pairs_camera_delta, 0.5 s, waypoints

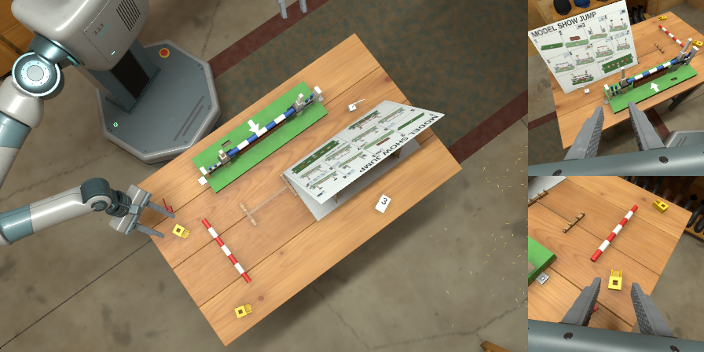R -297 146 1371, 51 38 78, -46 88 -12, 54. L 78 -442 1217, 19 72 67, -95 31 -5, 44. Base. Camera 2292, 1 -14 -99

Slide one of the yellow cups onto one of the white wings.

R: position x=+26 y=+23 z=+70 rotation rx=-0.4 ry=-0.2 rz=-0.5 | L: position x=+0 y=+0 z=+0 | base forward=+0 left=+0 turn_left=+0.0
